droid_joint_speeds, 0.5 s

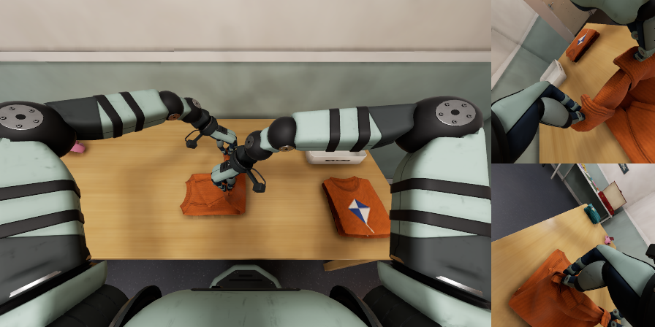R joints 119 20 70 113 32 -16 -76, 383 65 183, 0 0 -100, -1 100 0, 0, tips 10 29 105, 16 41 105, 5 42 105, -11 39 102. L joints 121 26 50 87 24 -40 -93, 530 64 183, 0 0 -100, -9 100 0, 0, tips 11 -29 105, 15 -42 105, 3 -42 104, -11 -39 103. Torso joints 709. Base. Head 0 52. Camera 130 0 635, 61 0 -79, 0 -100 0

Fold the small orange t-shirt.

[-0.14, -0.42, -0.02, -0.29, -0.07, 0.13, 0.07, 1.00, 0.000, 0.000, 0.000, 0.000, 0.000, 0.000, 0.000, 0.000, 0.000, 0.000, 0.000, 0.000, -0.04, 0.25, -0.15, 0.04, 0.02, -0.04, -0.29, 1.00, 0.000, 0.000, 0.000, 0.000, 0.000, 0.000, 0.000, 0.000, 0.000, 0.000, 0.000, 0.000, 0.000, 0.000, 0.000, 0.000, 0.00, 0.00]
